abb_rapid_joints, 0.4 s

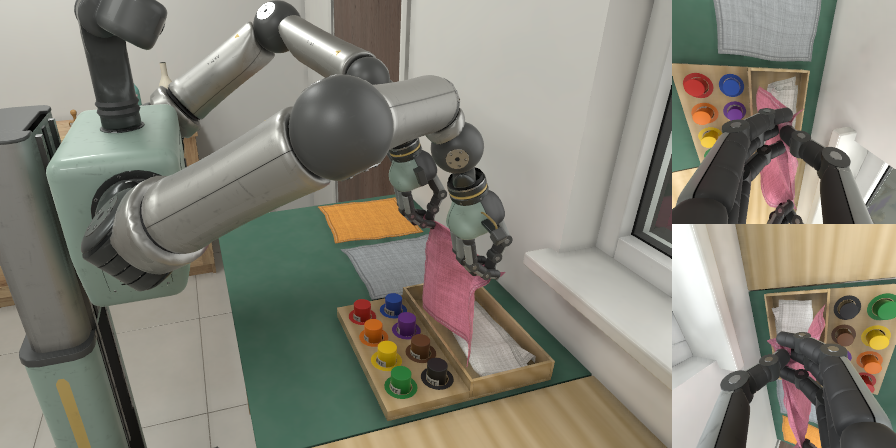R joints 132 37 -125 102 -66 12 -28, 618 -230 245, 34 0 -94, -94 -1 -34, 0, tips 0 -2 143, 23 1 144, 0 14 149, -23 0 143. L joints 128 1 -114 89 -67 18 -3, 592 -38 250, 34 0 -94, 94 0 34, 0, tips 0 4 142, 23 0 143, 0 -13 148, -23 -3 145. Torso joints 677. Base. Camera 175 -890 721, 23 86 -46, 96 -27 -2
T_ROB_R: MoveAbsJ [131.8,36.8,-124.5,102.1,-65.8,12.5,-27.5], vmax, fine, tool0;
T_ROB_R: g_MoveTo 0.0;
T_ROB_R: Set_thumb [0.0,-2.4,142.9];
T_ROB_R: Set_index [23.0,1.2,143.6];
T_ROB_R: Set_middle [0.0,13.6,148.8];
T_ROB_R: Set_ring [-23.0,-0.1,143.5];
T_ROB_L: MoveAbsJ [127.8,1.4,-114.1,88.5,-66.8,18.1,-3.2], vmax, fine, tool0;
T_ROB_L: g_MoveTo 0.0;
T_ROB_L: Set_thumb [0.0,4.2,142.4];
T_ROB_L: Set_index [23.0,-0.1,143.5];
T_ROB_L: Set_middle [0.0,-13.1,147.8];
T_ROB_L: Set_ring [-23.0,-3.1,145.0];
Set_torso [676.6];
Set_base [0.0,0.0,0.0];

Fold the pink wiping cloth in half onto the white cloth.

T_ROB_R: MoveAbsJ [131.1,37.7,-124.7,104.0,-65.5,10.8,-26.5], vmax, fine, tool0;
T_ROB_R: Set_thumb [0.0,8.1,137.5];
T_ROB_R: Set_index [23.0,1.1,143.6];
T_ROB_R: Set_middle [0.0,-2.1,142.9];
T_ROB_R: Set_ring [-23.0,-1.2,142.9];
T_ROB_L: MoveAbsJ [127.0,1.7,-114.1,89.8,-66.6,16.8,-2.2], vmax, fine, tool0;
T_ROB_L: Set_thumb [0.0,-5.8,137.3];
T_ROB_L: Set_index [23.0,-0.5,143.4];
T_ROB_L: Set_middle [0.0,0.3,142.6];
T_ROB_L: Set_ring [-23.0,0.5,143.3];
Set_base [0.0,0.2,0.0];
